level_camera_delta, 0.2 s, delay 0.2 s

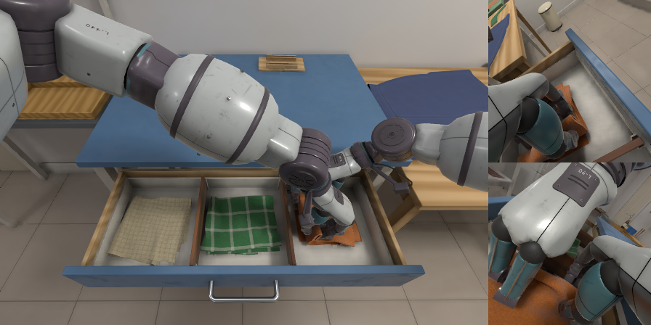R 165 557 347, -23 97 1, -97 -23 -2, 30, tips 22 33 153, 30 83 155, 6 82 154. L 170 556 250, -22 98 0, -98 -22 0, 16, tips 22 -45 151, 30 -81 153, 6 -83 153. Base. Head 0 50. Camera 597, 0 77 64, 100 0 0

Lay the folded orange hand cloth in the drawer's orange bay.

R499474499500499500513t499491501i500500500m500505502 L500473501500500500503t500503501i500499501m500500501 B500500500 E500500
